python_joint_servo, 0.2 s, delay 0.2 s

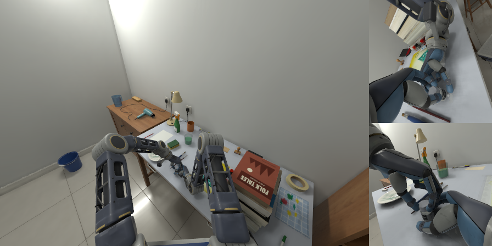R joints 2 71 10 119 161 75 -120, 702 25 16, 37 81 -45, 91 -41 0, 36, tips 12 14 104, 20 63 105, 5 64 105, -8 34 56. L joints 28 68 44 91 -6 35 -95, 703 27 42, 1 0 -100, 7 100 0, 16, tips 13 -25 104, 20 -51 104, 4 -56 105, -9 -36 47. Torso joints 534. Camera 151 -4 795, 83 -4 -56, -5 -100 0
right.servo_j([0.028, 1.236, 0.166, 2.081, 2.806, 1.305, -2.090])
right.gripper.move(0.036)
right.move_thumb(0.012, 0.014, 0.104)
right.move_index(0.020, 0.063, 0.105)
right.move_middle(0.005, 0.064, 0.105)
right.move_ring(-0.008, 0.034, 0.056)
left.servo_j([0.488, 1.186, 0.763, 1.595, -0.102, 0.612, -1.656])
left.gripper.move(0.016)
left.move_thumb(0.013, -0.025, 0.104)
left.move_index(0.020, -0.051, 0.104)
left.move_middle(0.004, -0.056, 0.105)
left.move_ring(-0.009, -0.036, 0.047)
torso.move(0.534)

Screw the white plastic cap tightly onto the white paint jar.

right.servo_j([0.032, 1.238, 0.164, 2.078, 2.801, 1.303, -2.085])
right.gripper.move(0.026)
right.move_thumb(0.012, 0.020, 0.104)
right.move_index(0.020, 0.058, 0.105)
right.move_middle(0.005, 0.059, 0.105)
right.move_ring(-0.009, 0.034, 0.055)
left.servo_j([0.488, 1.191, 0.759, 1.593, -0.104, 0.610, -1.658])
left.gripper.move(0.001)
left.move_thumb(0.015, -0.050, 0.094)
left.move_index(0.018, -0.041, 0.101)
left.move_middle(0.004, -0.043, 0.099)
